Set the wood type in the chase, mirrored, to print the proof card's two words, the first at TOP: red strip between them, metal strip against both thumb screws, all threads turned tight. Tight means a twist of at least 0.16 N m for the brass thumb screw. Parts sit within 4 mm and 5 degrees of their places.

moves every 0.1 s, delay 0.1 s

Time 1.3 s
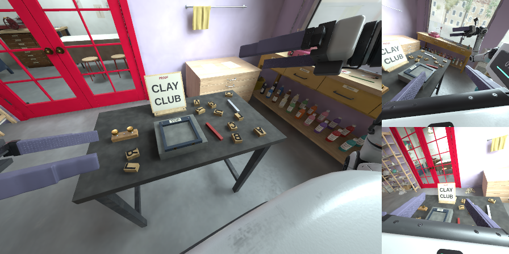C545 R542527338436532570576537553128e613576281 L454550282582527551557460428128e386586196

hold
B500500496
B501500485
B502500470
R501500500 B503500456
L501500501 B504500445
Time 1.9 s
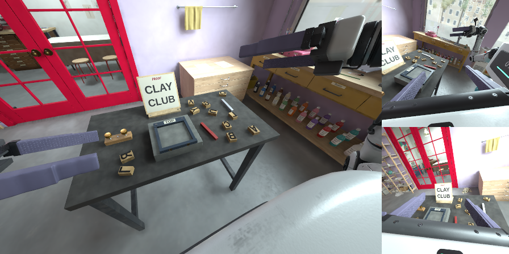C545 R542527338436532570576537553128e612576283 L454550282582527551557460428128e387586194

R501500500 B505500437
R501500500 B505500431
B505499428
B505499429
L501500500 B505500433
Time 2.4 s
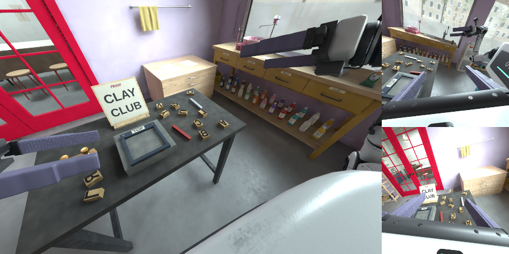C545 R543527338436531570576537553128e611576284 L454550282582527551557460428128e387586193

B505500440
B504500450
B502500462
R499500500 L499500499 B501500476
hold
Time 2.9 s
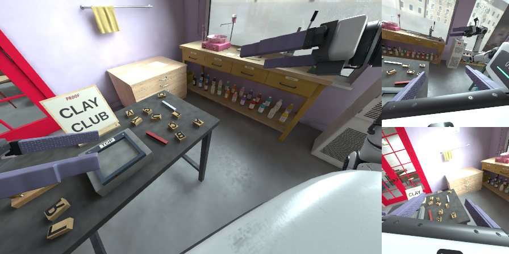C545 R542527338436532570576537553128e612576282 L454550282582527550557460428128e386586195

R498500501 B505500508
L499500500 B512500524
B521501540
R498501501 L498501501 B528501553
B533502562
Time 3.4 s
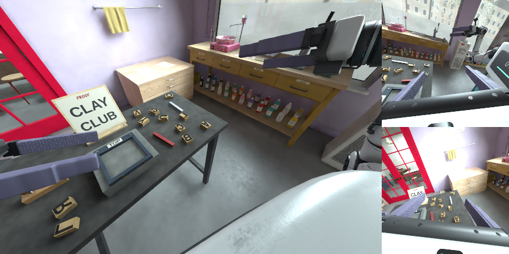C545 R542527338436531570576537553128e615576278 L454550282582527551557461428128e386586198

R499500501 B535502567
B535502568
B533502564
R500500499 B528502555
B522501543
